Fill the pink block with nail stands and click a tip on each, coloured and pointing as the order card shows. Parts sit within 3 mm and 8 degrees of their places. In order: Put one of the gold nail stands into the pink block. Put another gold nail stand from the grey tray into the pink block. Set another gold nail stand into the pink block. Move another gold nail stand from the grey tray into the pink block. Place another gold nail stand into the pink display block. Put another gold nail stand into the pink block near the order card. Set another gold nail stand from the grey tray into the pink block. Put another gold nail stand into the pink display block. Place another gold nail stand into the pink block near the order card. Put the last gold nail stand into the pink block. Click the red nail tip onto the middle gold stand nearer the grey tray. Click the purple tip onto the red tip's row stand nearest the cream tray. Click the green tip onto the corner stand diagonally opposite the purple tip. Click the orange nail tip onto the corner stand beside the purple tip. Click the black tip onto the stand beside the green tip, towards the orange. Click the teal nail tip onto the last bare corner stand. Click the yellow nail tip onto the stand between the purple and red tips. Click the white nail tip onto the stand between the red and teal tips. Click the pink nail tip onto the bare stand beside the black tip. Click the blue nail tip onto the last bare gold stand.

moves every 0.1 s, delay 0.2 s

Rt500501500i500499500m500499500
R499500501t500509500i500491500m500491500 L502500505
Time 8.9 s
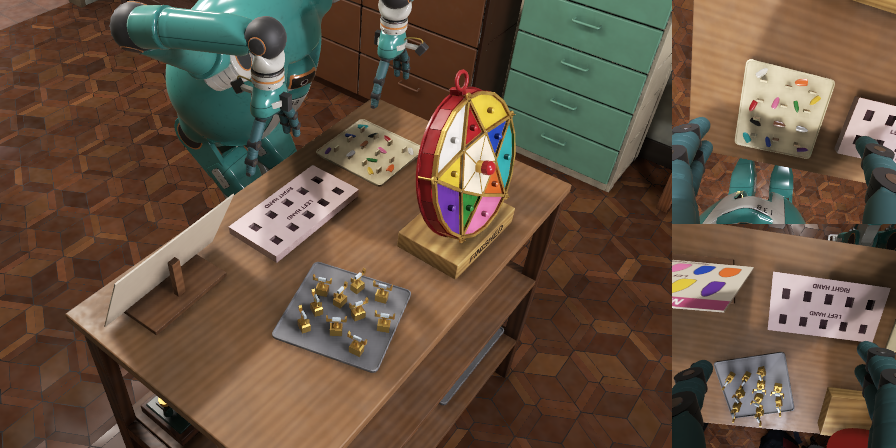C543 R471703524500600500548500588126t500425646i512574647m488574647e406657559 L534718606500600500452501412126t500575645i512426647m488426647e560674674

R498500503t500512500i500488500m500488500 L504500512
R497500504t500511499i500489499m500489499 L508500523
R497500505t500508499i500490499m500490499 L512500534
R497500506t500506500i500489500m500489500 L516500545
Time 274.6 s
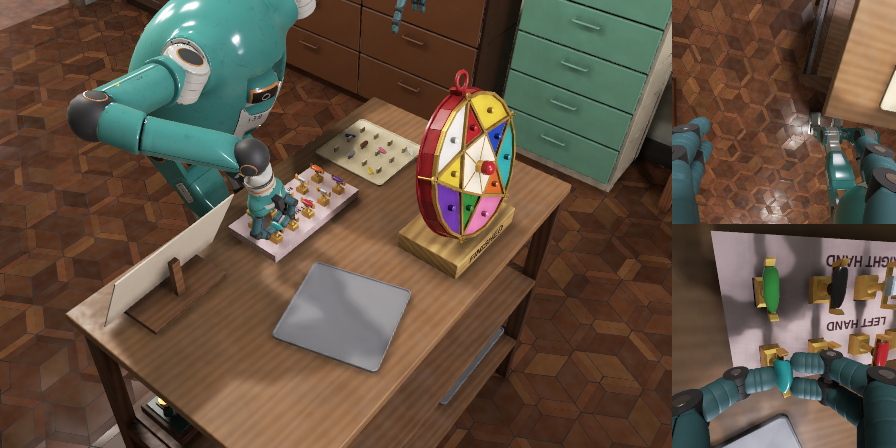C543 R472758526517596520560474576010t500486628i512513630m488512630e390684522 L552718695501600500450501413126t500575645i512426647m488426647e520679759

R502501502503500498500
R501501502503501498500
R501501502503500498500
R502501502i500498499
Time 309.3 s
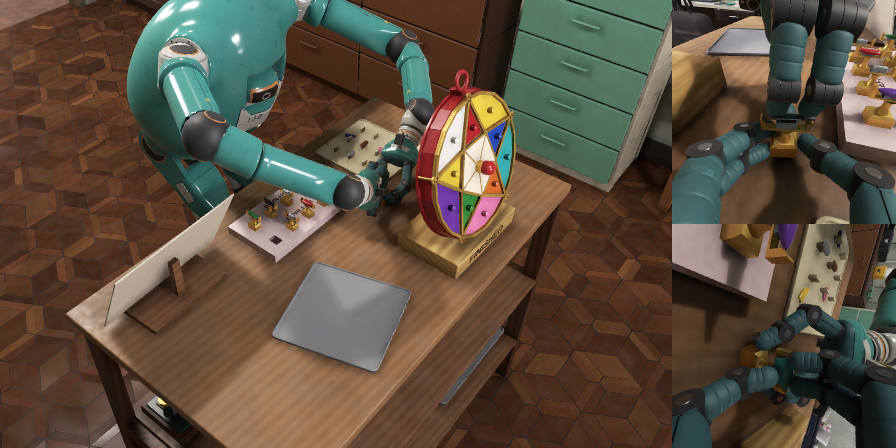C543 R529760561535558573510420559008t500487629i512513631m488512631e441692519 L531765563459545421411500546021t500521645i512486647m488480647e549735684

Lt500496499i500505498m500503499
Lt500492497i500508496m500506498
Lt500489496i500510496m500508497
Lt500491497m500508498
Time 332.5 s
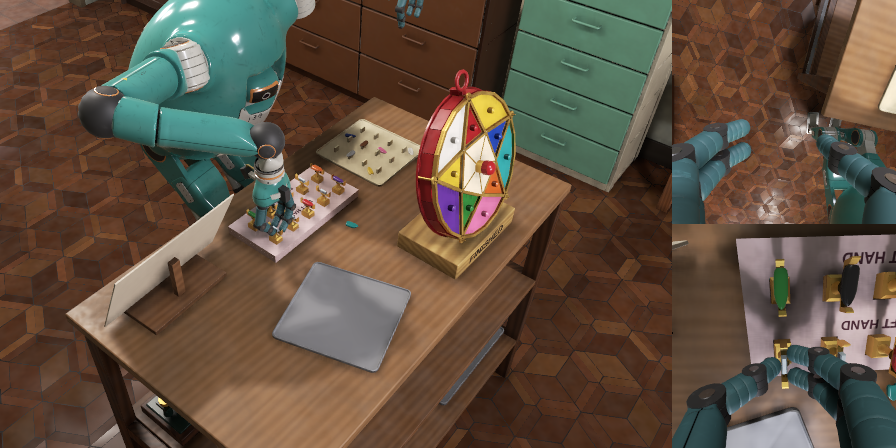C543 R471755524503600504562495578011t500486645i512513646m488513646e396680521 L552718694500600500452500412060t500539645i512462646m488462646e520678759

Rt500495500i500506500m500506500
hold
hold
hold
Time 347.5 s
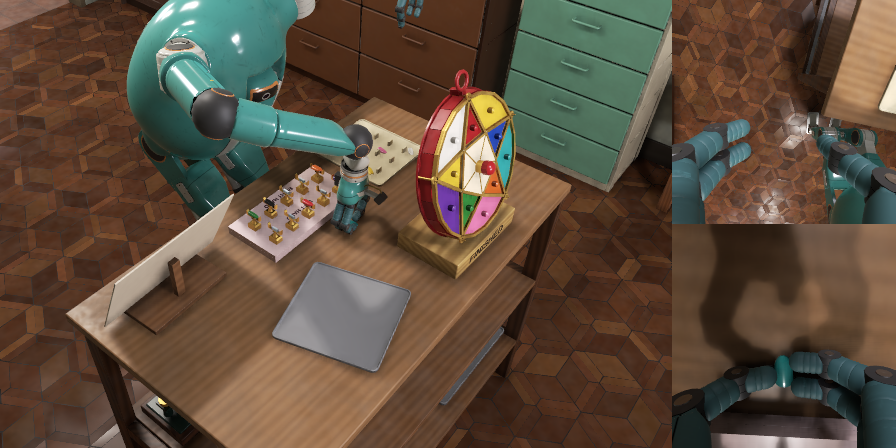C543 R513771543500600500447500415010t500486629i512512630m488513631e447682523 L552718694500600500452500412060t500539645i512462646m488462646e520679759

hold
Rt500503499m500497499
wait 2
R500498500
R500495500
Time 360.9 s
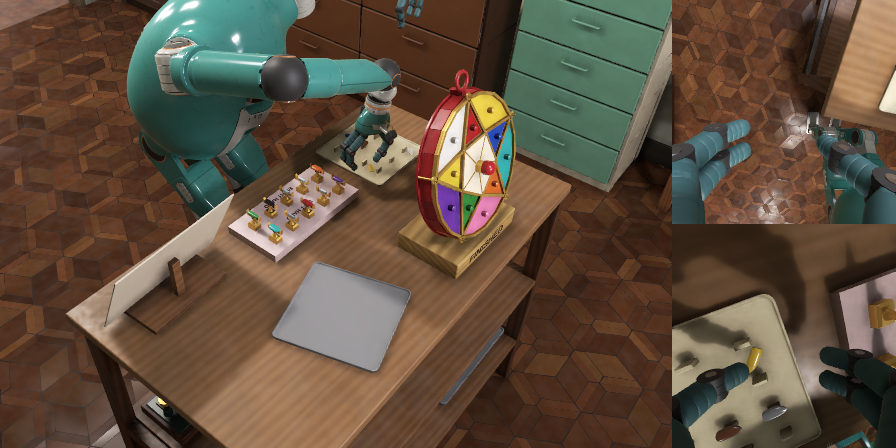C543 R521761588484598489420481444060t500461637i512538639m488538639e477678548 L552718694500600500452500412060t500539645i512462646m488462646e520678759

R503501498500483500500
R502506499500487500500
R501511499
R500511500
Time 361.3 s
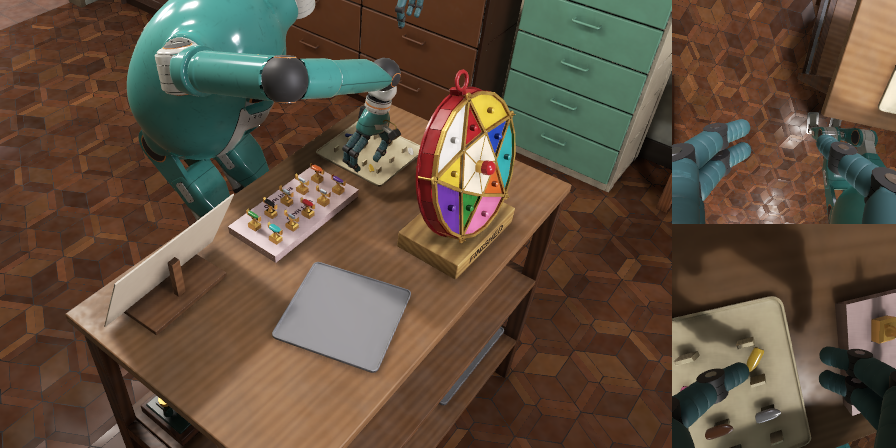C543 R522763587486598487430481431060t500461637i512538639m488538639e477679548 L552718694500600500452500412060t500539645i512462646m488462646e520678759

R500507500
R498503499500499500500
R495501497500498500500
R494500496500496500500
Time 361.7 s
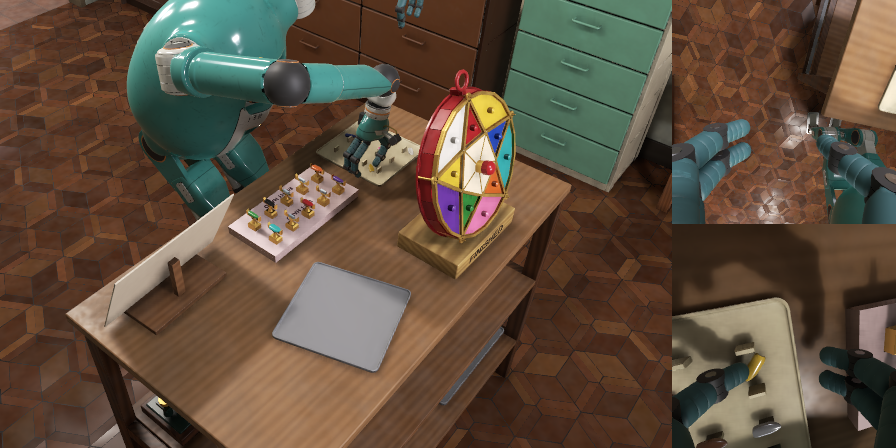C543 R521765587486598487431481431060t500461637i512538639m488538639e478681548 L552718694500600500452500412060t500539645i512462646m488462646e520678759

R494500496500494500500
R494500497500493500500
R495499497500494500500
Re498495500
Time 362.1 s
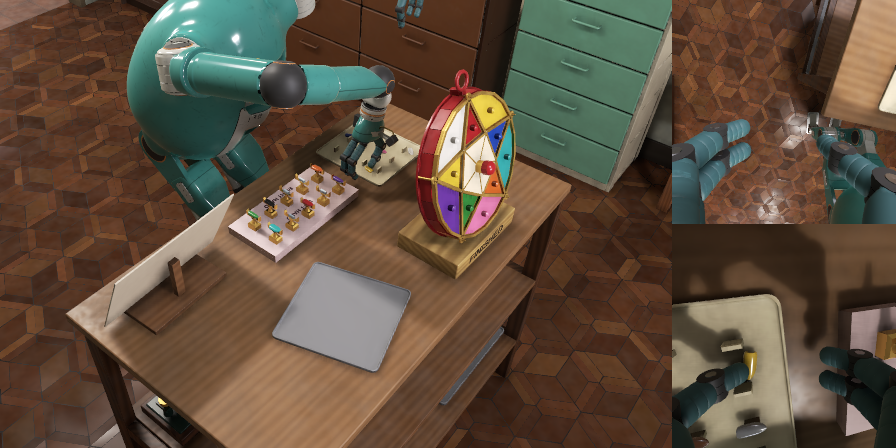C543 R519765585487598486437481425060t500461637i512538639m488538639e476680546 L552718694500600500452500412060t500539645i512462646m488462646e520678759

R500500499500499500500
R501499500
R502496500
R502491500
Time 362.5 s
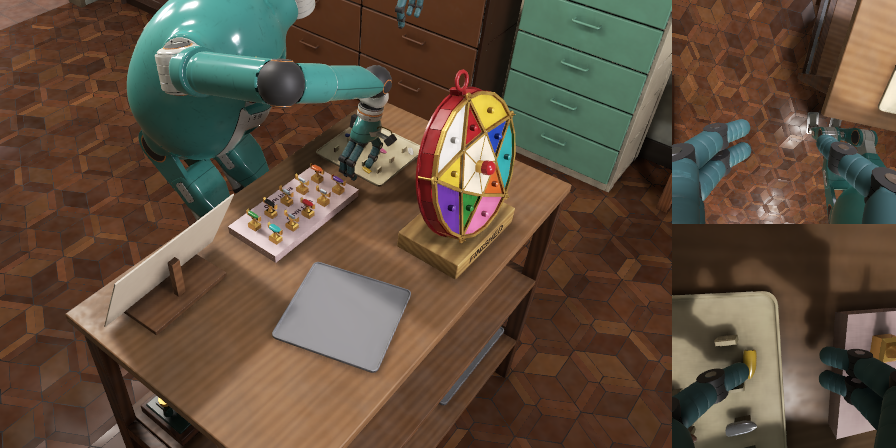C543 R518765585488598485439481423060t500461637i512538639m488538639e475679545 L552718694500600500452500412060t500539645i512462646m488462646e520678759

R501488500
R500491500
hold
hold
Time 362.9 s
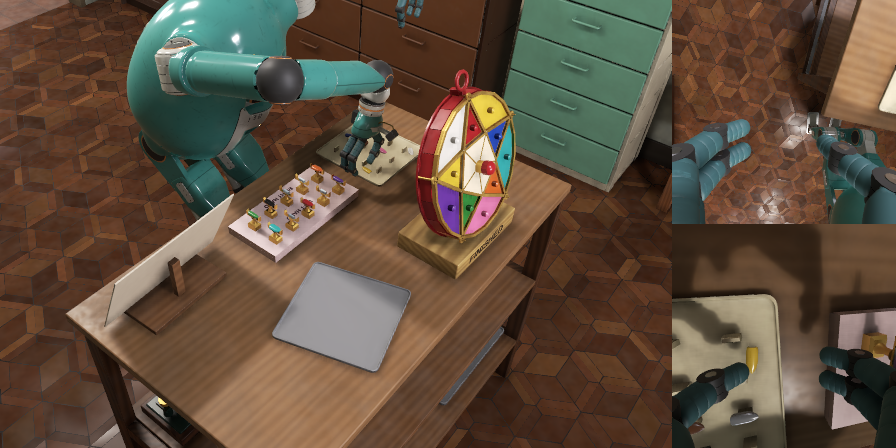C543 R519761585488598485439481423060t500461637i512538639m488538639e475677546 L552718694500600500452500412060t500539645i512462646m488462646e520678759

hold
R501500501501501499500t500505495i500492492m500492492
R501501502501502498500t500512492i500488492m500488492
R501502502502503498500i500489493m500489493
R502503502503503498500i500491498m500491498
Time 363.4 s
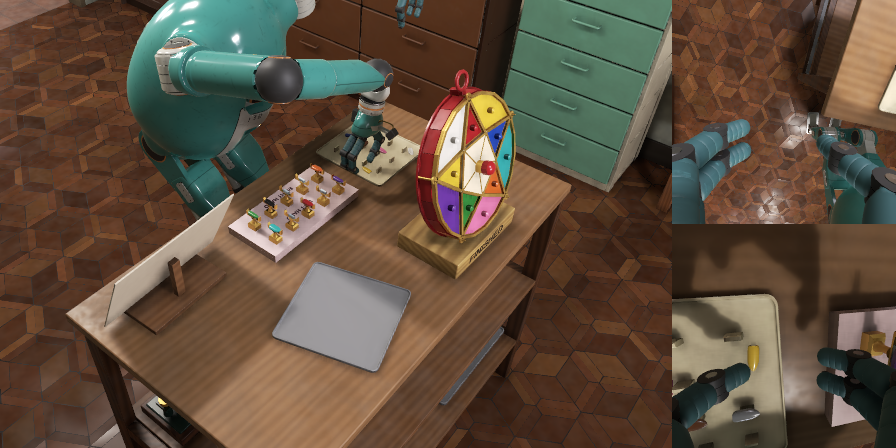C543 R519761585489598486437482424047t500467633i512531633m488531633e474677545 L552718694500600500452500412060t500539645i512462646m488462646e520678759

R504503503503504498500i500489500m500489500
R504504504503505497500t500502500i500495500m500495500
R504504505504505496500t500503501i500494500m500495500
R504504505504505496500t500508500m500496499
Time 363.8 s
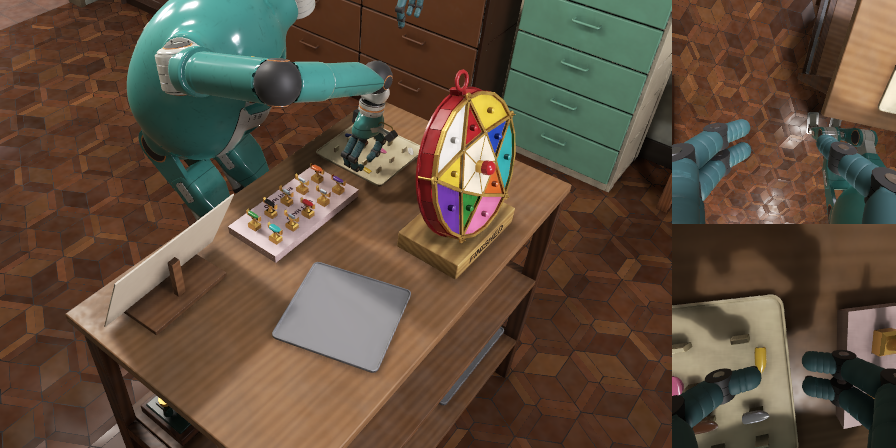C543 R521763587492599492432489428029t500474629i512520631m488520631e474678544 L552718694500600500452500412060t500539645i512462646m488462646e520678759

R504504505504505497500t500506500m500497500
R504504504503504497500t500505500m500498500
R503503503503503497500t500504500
R502502503502503498500t500503498i500496498m500496498
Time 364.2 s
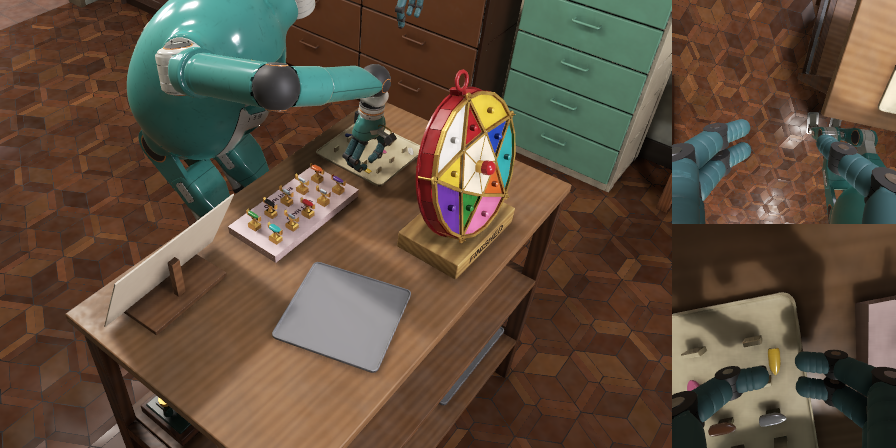C543 R523764589497600497427496432019t500481630i512516631m488516631e473680542 L552718694500600500452500412060t500539645i512462646m488462646e520678759

R501502502502503498500t500502500i500499500m500499500
R501501501m500501500
hold
Ri500501500
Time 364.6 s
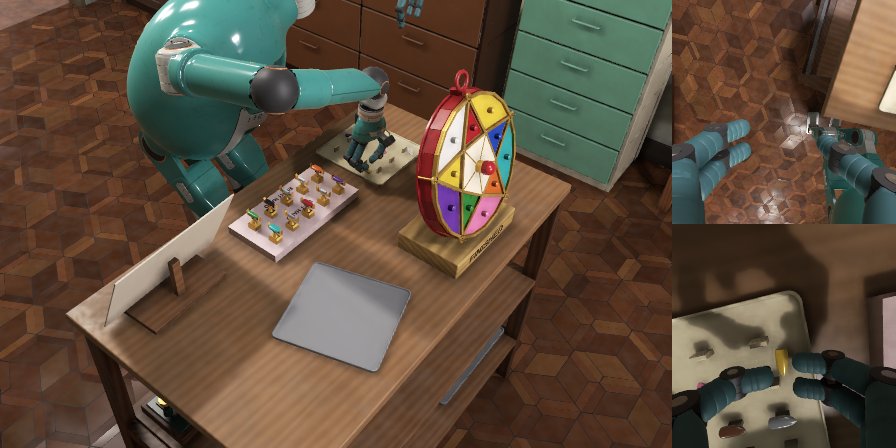C543 R523765590499600500424499435015t500483630i512515631m488516630e472680541 L552718694500600500452500412060t500539645i512462646m488462646e520678759

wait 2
R500506500500501500500
R500511500
R500510500
R500507500
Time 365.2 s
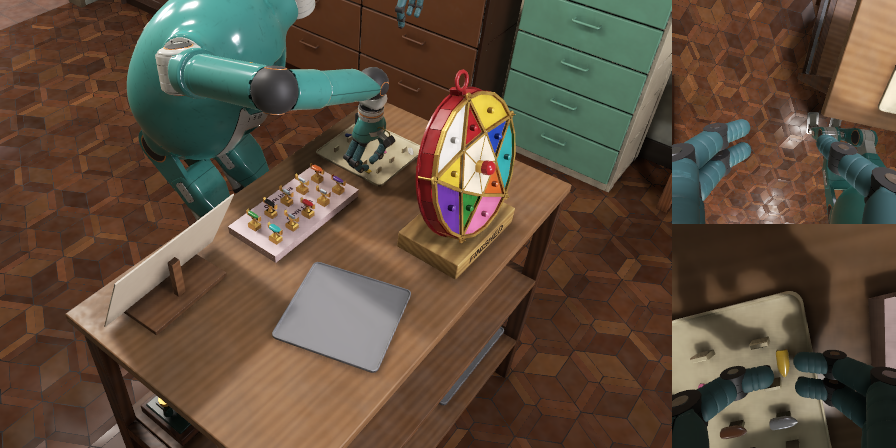C543 R523767590499600500424500435016t500483630i512516631m488516630e473682542 L552718694500600500452500412060t500539645i512462646m488462646e520678759

R500505500
R500504500
hold
hold
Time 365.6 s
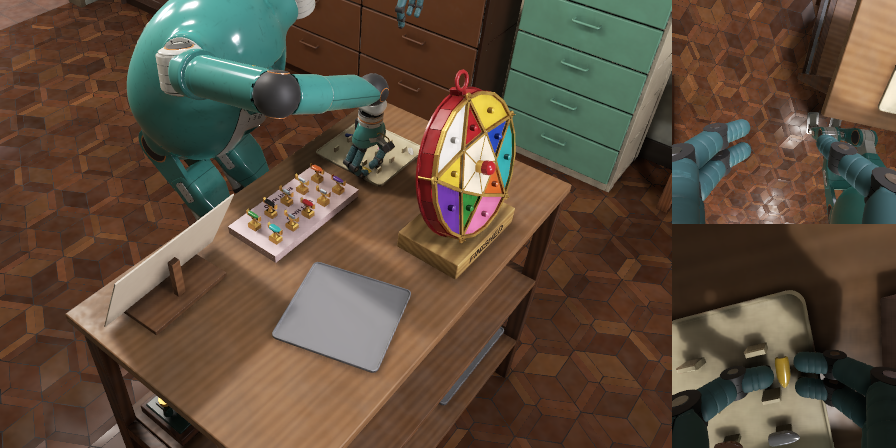C543 R523770590499600500424499435016t500483630i512516630m488516630e474683542 L552718694500600500452500412060t500539645i512462646m488462646e520678759

Rt500505499i500497500m500496500
Ri500496500m500495500
Rt500505500i500496501
Rt500503500i500496501m500495500
Rt500503500i500496501m500495500
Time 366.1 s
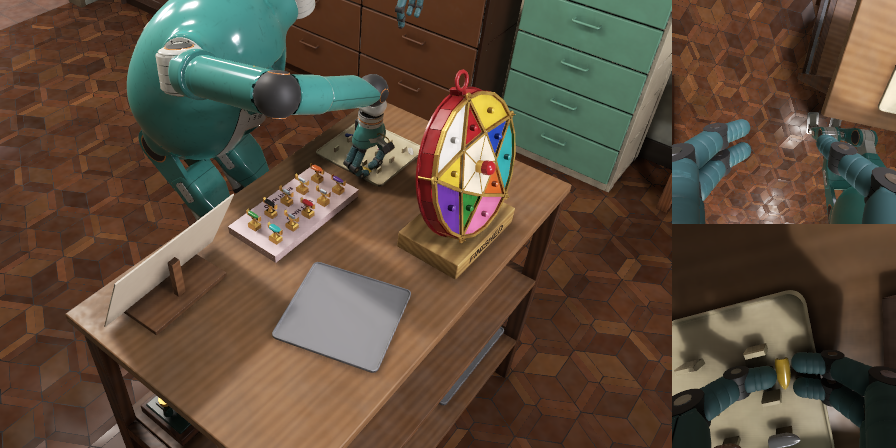C543 R523770590499600500424499435007t500488629i512512630m488512630e474683542 L552718694500600500452500412060t500539645i512462646m488462646e520678759

Rt500499500i500499500m500499500
Rt500501498i500499499m500499499
R500501500t500502497i500498498m500498498
Rt500503498
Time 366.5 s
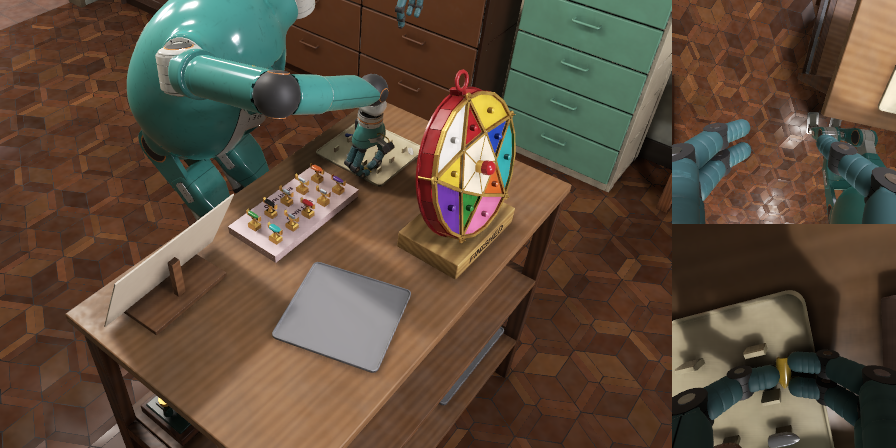C543 R523770590499600500424499435006t500487630i512511631m488511631e474683542 L552718694500600500452500412060t500539645i512462646m488462646e520678759

Rt500504498i500497499
hold
hold
R500498500m500497499
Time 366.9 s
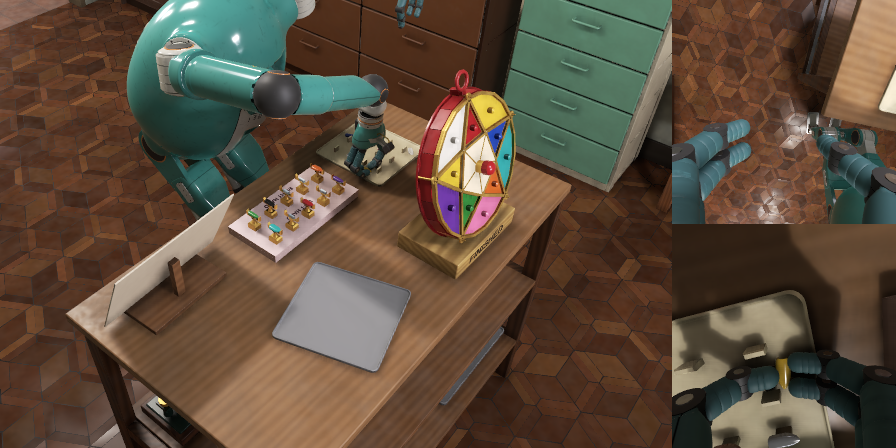C543 R523770590499600500424499435006t500488629i512511630m488511630e474683542 L552718694500600500452500412060t500539645i512462646m488462646e520678759

R500495500500501500500
R500493500500503499500
R499492499500506499500
R498489497500513500500
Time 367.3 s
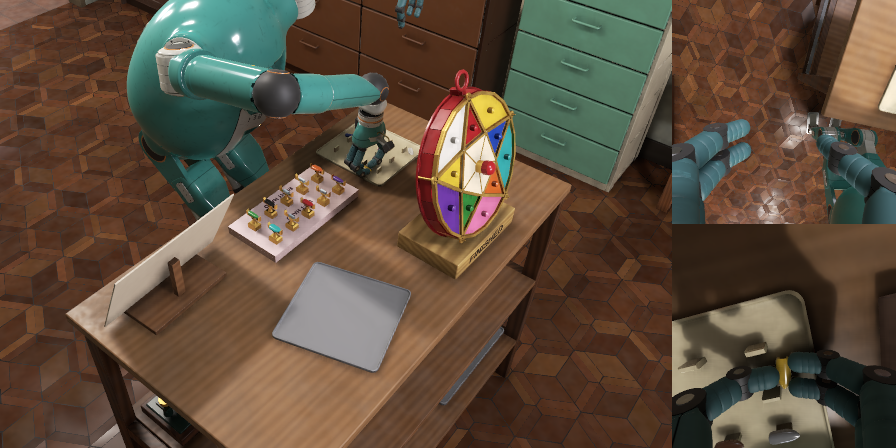C543 R523768590500600500422500437006t500488629i512511631m488511631e473682541 L552718694500600500452500412060t500539645i512462646m488462646e520678759

R496486495500520501500
R493483492500526500500
R491482489500532500500
R489483486500535500500e483483492
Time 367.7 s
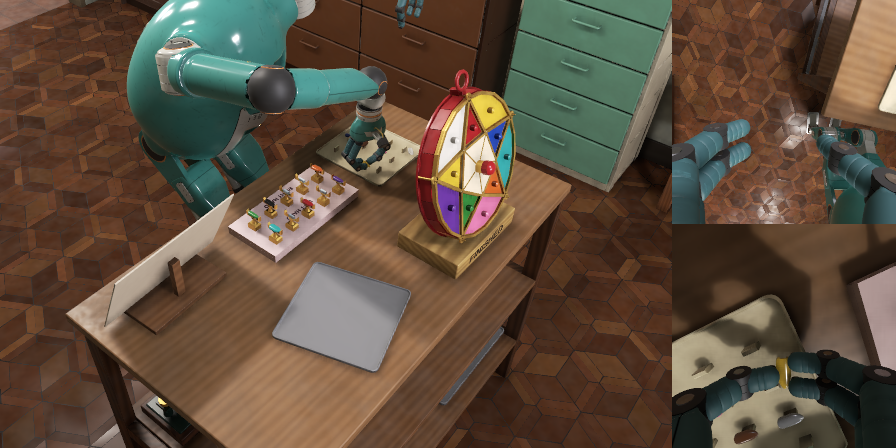C543 R521762588500600500408500461006t500488629i512511631m488511631e470678540 L552718694500600500452500412060t500539645i512462646m488462646e520678759

R489485484500536500500
R488487484500537500500
R487489483500537501500
R487489483500536501500
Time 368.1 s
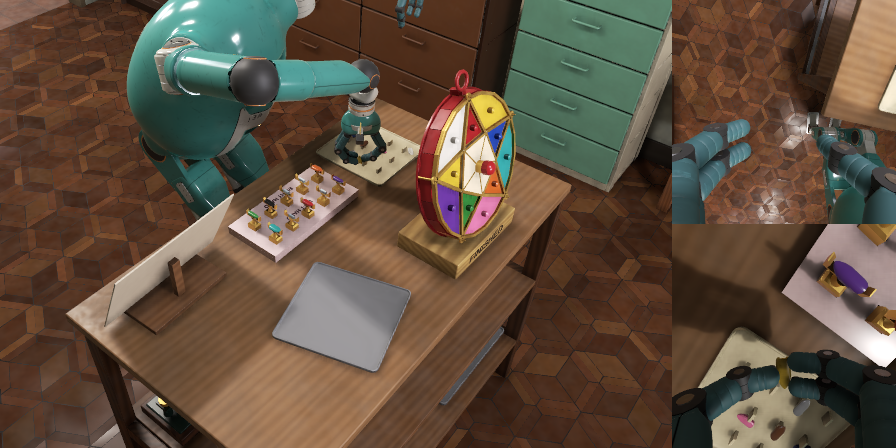C543 R516755581500600500401500515006t500488629i512511631m488511631e462672536 L552718694500600500452500412060t500539645i512462646m488462646e520678759

R487490483500536500500e480489492
R487491483500537500500e479488493
R487493483500537500500e480491493
R486494483500537500500e480494493
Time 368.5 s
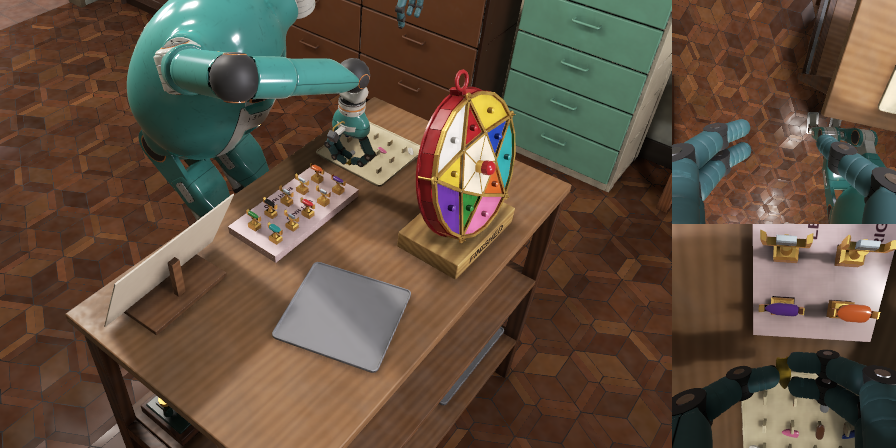C543 R510751574500600500424500565006t500488629i512511631m488511631e453667532 L552718694500600500452500412060t500539645i512462646m488462646e520678759

R487494482500537500500e480494493
R487496482500536501500e481496493
R488497483500536501500e482496494
R487499484500537501500e482498494
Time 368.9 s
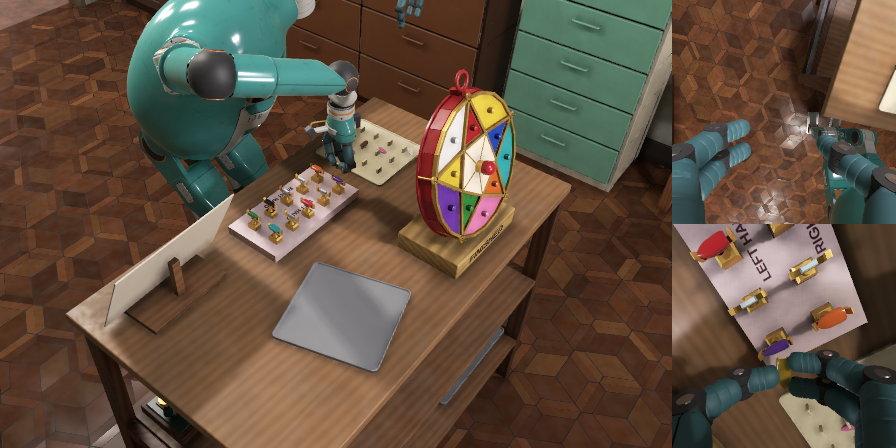C543 R504748565500600500477500597006t500488629i512511631m488511631e444665529 L552718694500600500452500412060t500539645i512462646m488462646e520678759

R488500485499537500500e483498495
R489503485499536500500t500503499i500497498m500497498e485499495
R491505486500535500500e487500496
R492507490500530500500e491501497
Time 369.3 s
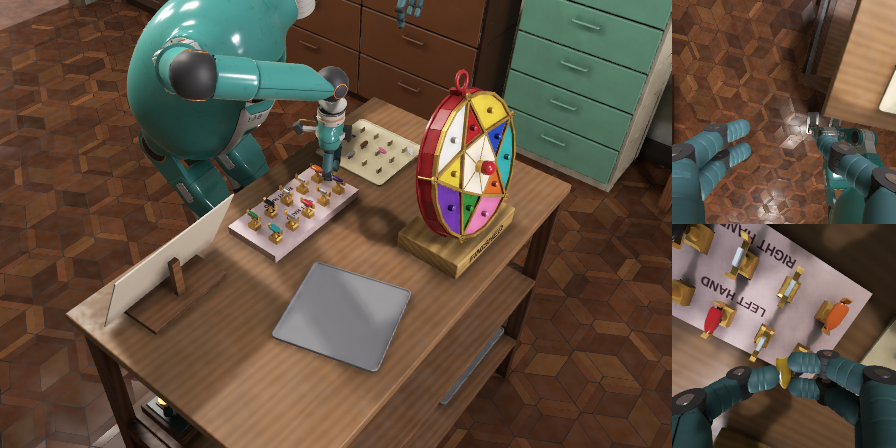C543 R499748559500600499525501597006t500488630i512511631m488511631e437664527 L552718694500600500452500412060t500539645i512462646m488462646e520678759

R494509493500524500500e495502498
R498508496500517500500
R499507498500511500500
hold
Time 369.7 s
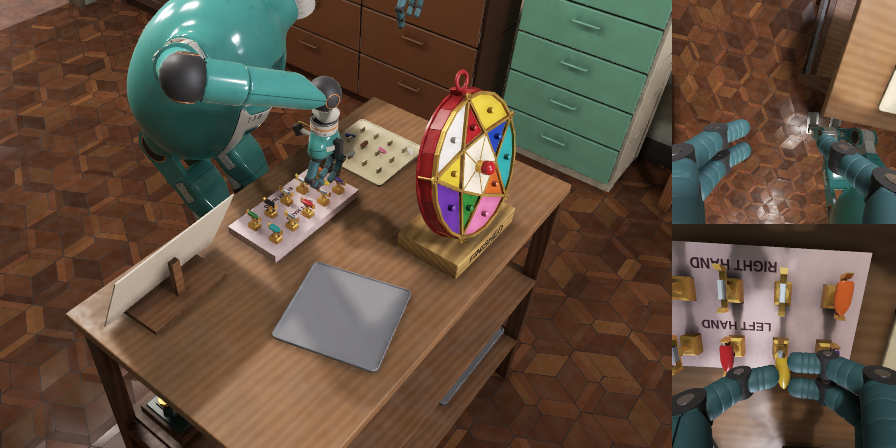C543 R496752556500600500559500581006t500487630i512511630m488510630e434665526 L552718694500600500452500412060t500539645i512462646m488462646e520679759

R500501500500501500500
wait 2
R500503500500501500500
R499506500
R499507500
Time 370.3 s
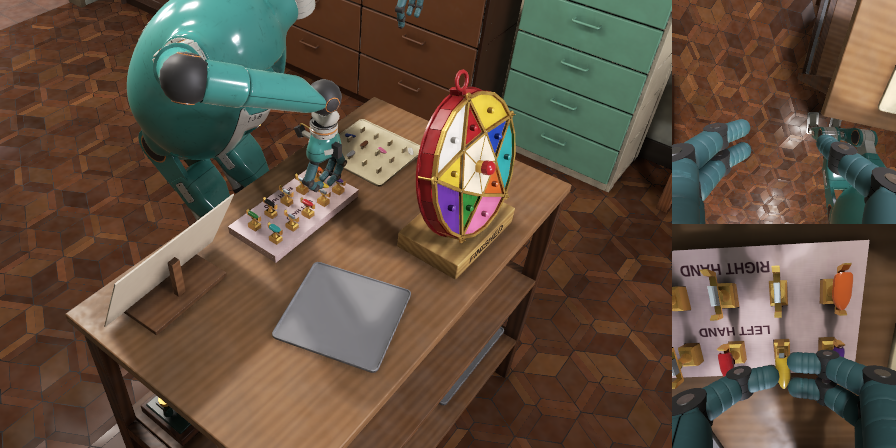C543 R496753556500600500563500578006t500487630i512511630m488510630e434665526 L552718694500600500452500412060t500539645i512462646m488462646e520679759

R500507501
R500506501
R500504500
R500502500
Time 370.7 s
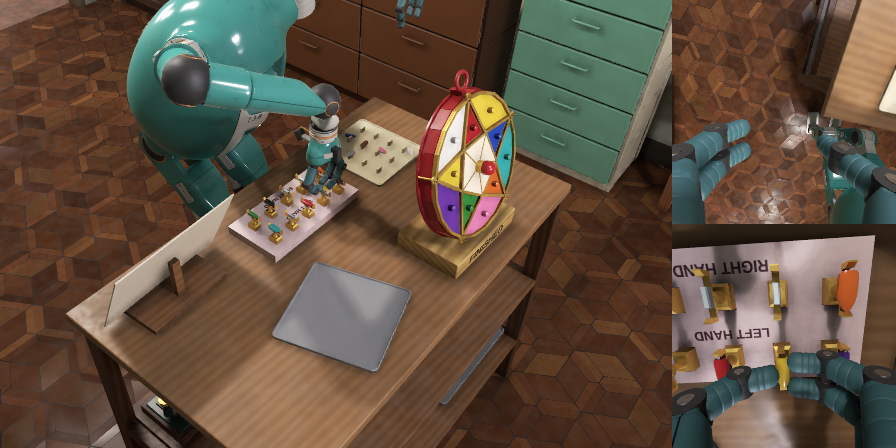C543 R496756556500600500563501577006t500487630i512511630m488510630e435666526 L552718694500600500452500412060t500539645i512462646m488462646e520679759

R500501500
hold
hold
Rt500502499i500499500m500499500
R500500500t500500501i500499500m500499500
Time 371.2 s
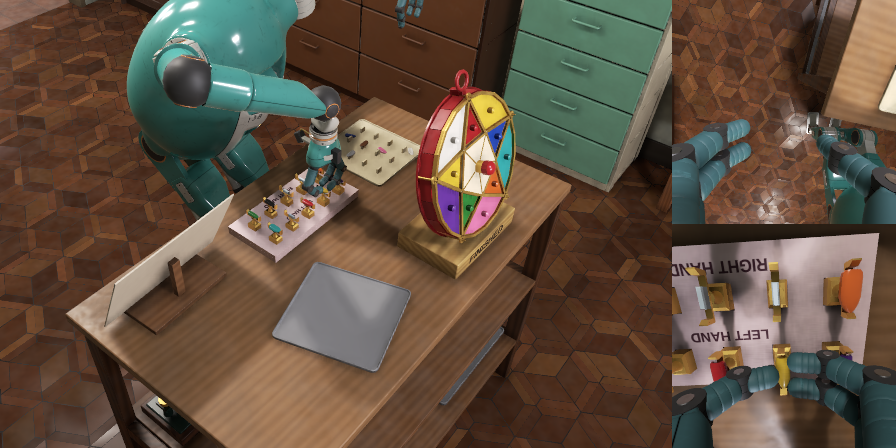C543 R496756556500600500563501577006t500487630i512511630m488510630e435666526 L552718694500600500452500412060t500539645i512462646m488462646e520679759

R500499500t500498500i500502500m500502500
R500498500t500497500i500503500m500503500
R500495500t500496500i500505500m500505500
R500494500t500497499
